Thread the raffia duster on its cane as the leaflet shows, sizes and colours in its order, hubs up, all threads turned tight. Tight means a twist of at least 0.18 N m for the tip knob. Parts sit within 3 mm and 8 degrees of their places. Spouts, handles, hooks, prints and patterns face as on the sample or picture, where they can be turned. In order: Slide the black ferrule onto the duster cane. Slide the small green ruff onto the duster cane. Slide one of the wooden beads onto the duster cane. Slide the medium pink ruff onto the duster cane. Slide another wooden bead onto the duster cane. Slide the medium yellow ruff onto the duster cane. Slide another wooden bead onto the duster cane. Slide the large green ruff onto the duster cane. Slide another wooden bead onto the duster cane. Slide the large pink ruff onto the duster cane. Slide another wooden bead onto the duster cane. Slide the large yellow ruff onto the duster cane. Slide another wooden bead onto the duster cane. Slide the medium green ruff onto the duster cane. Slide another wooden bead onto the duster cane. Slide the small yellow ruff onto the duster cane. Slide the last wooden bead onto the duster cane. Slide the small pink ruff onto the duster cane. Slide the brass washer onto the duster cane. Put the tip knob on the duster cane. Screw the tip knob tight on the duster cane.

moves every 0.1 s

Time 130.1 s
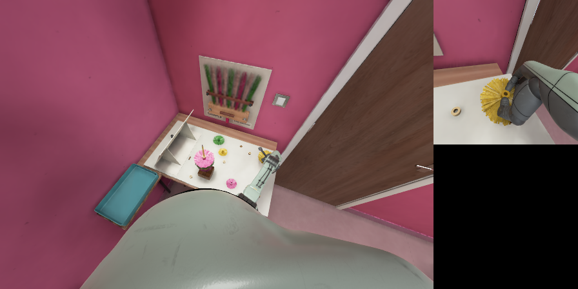C554 R589727381483592535590500544007t522536628i524572630m508553580r487550571e521654279 E486555

R466473496500494500500i501495498
R462470495500493500500t500504498m500500497r499501498
R459468495501492501500t500503499r499501498
R459468494500491501500
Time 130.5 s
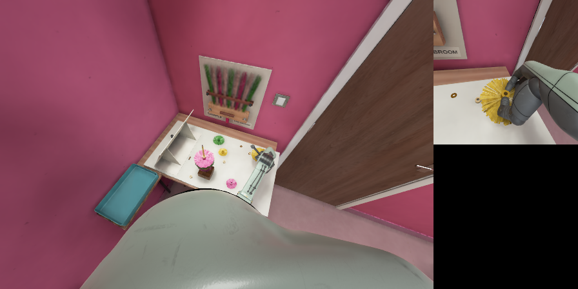C554 R572714379480592533585499552007t522537628i524572630m508554577r486551568e511659270 E486555

R460467494500491501500
R461467494500491501500
R460467494500491501500
R460466494500491501500
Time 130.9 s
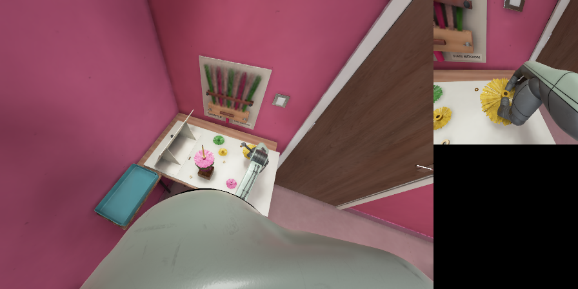C554 R557701377477592531579499562007t522537628i524572630m508553576r486552567e504661263 E486555

R461465494500491501500
R462465494500491501500
R462465494499490501500
R462465493499490501500
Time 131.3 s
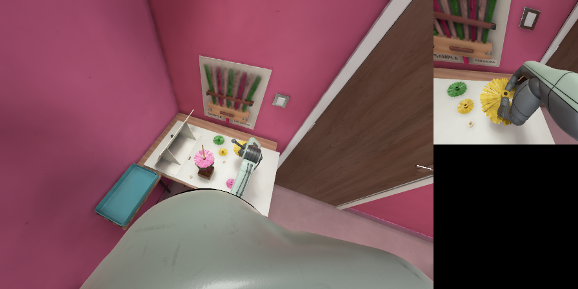C554 R537683373473592527569499572007t522537628i524572630m508553576r486552567e501662260 E486555

R463465493500490501500
R463464493500490501500
R462464493499490501500
R462465493499490501500
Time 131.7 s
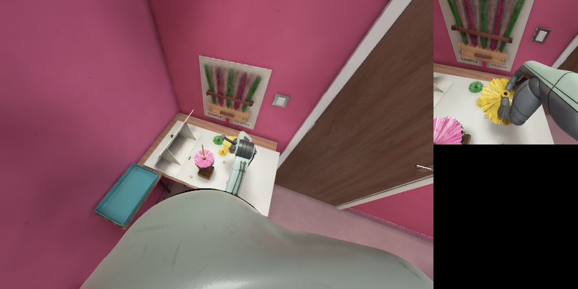C554 R523669370470592524560499580007t522537628i524572630m508553576r486552567e500662261 E486555

R462467493500489501500
R461471493500489501500
R460476493499488501500
R460483492499488501500
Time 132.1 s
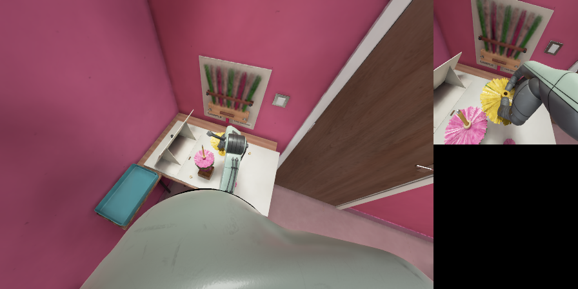C554 R503654366466592518545499589007t522537628i524572630m508553576r486552567e499661265 E486555

R460488492500488501500
R461493492500488501500t500505498i501493497m500501499
R463497492500488501500
R469500493499490501500
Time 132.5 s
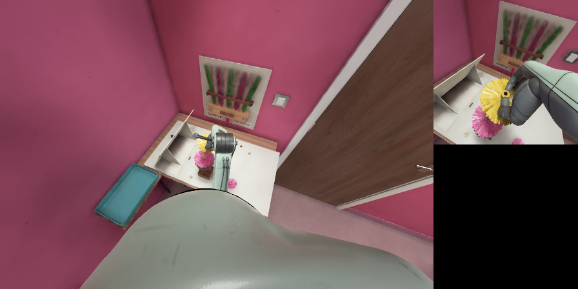C554 R486651361463592512529499596007t522537628i524572630m508554575r486552567e496661265 E486555

R476501495499492501500
R486501498500495501500t501504499
Rt501502499i501496498m500500501
Rt501501500i501496499m500499502r500500501
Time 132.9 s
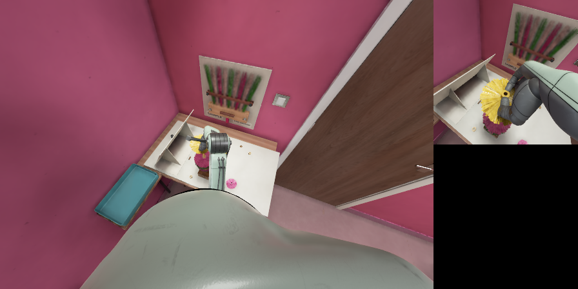C554 R479651360462592508521500598007t523537628i524572630m508554575r486552567e495661265 E486555

Rm500499503r501499503
R500501500m500499503
R501506500m500499503r500499503
R502511500
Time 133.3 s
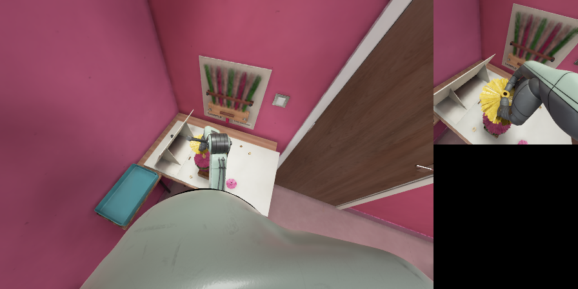C554 R480652360462592508521500598007t523536629i524572631m508553579r487550571e495662264 E486555

R502513500
R501514500
R500518500
R499524500
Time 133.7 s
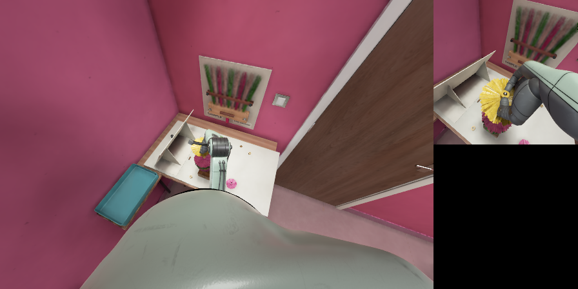C554 R480659360461592508521500598007t523536629i524572631m508553580r486550572e495662259 E486555

R499533500
R500539500
R500538500t499503499i500496498
R500533500t500503499i500497498
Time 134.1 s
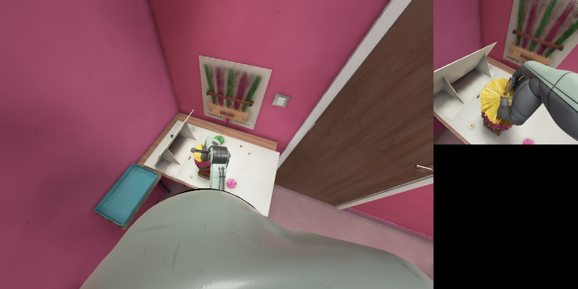C554 R480675360461592508521501598007t523536629i524572631m508553580r486550572e494663249 E486555

R500523500t500501500i500499500
R501514499t501500500i501500500
R501506500t500499500i500501500
Rt500499500
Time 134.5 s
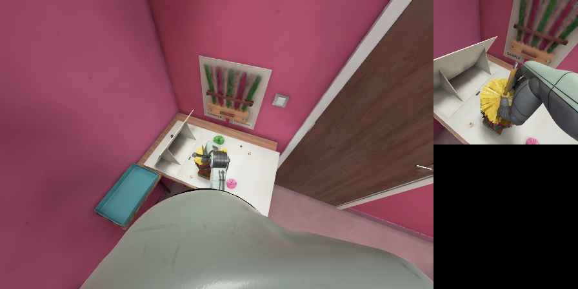C554 R480682360461592508521500598008t523536629i524573631m508553580r486550572e494663245 E486555

Rt500498500i500501500
Rt500496500i500503500
Rt500493500i499508499m500500503r500499502
Rt500496499i499507499m500500506r500499505
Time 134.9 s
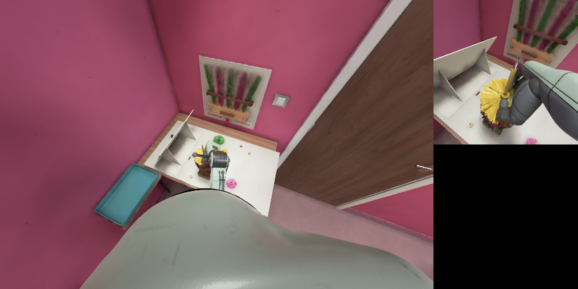C554 R480682360461592508521500598014t523531629i524577631m508552581r486550572e494663245 E486555

Rt499500499m500500507r500499506
R505498498t499500500i499502500m500500505r500499505
R516494496t500501500m500500503
R526494496500497499500i500501500r500500502
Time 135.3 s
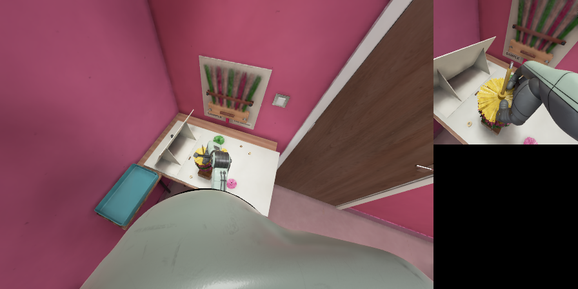C554 R483681359461592508521500598018t522530629i523582630m508552588r486548578e494663245 E486555

R534497498500492497500i500501500m500500501
R534504501499488496500
R529511505499485496500
R521520509500484495500
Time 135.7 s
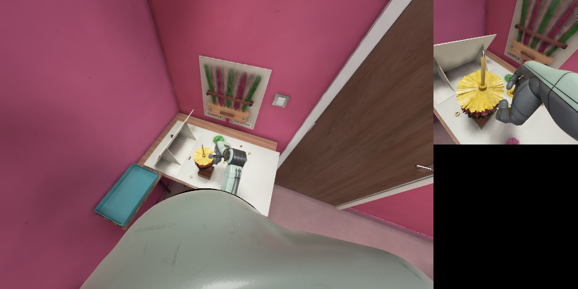C554 R497682359465594502504500600018t523530629i523583630m508552589r486549580e496663252 E486555

R515528513500484495500
R511535516500484495500
R510540520501484496500
R509542520501484496500
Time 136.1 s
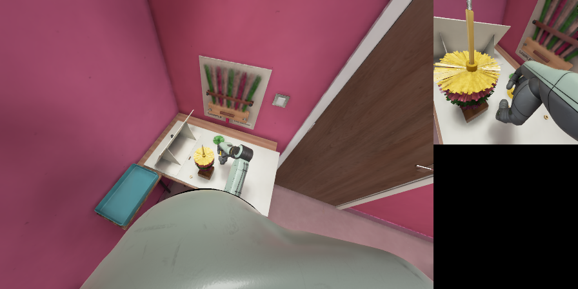C554 R503695365471596495482500598018t523530629i523583630m508552589r486549580e501662262 E486555

R509541518501484496500
R510538517502484496500
R512536515503484496500
R512535512503484496500
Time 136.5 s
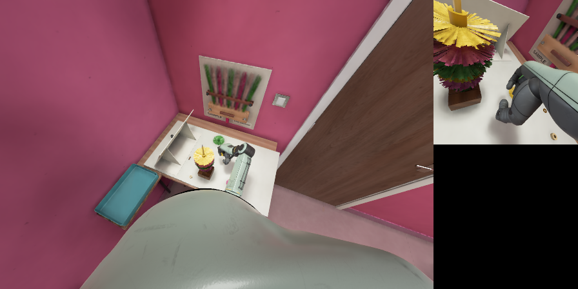C554 R508715373479597489454500589018t523530629i523583630m508552589r486549580e506658275 E486555

R512532511502485497500
R511531510502486497500
R509531509502489497500
R505530507502492498500
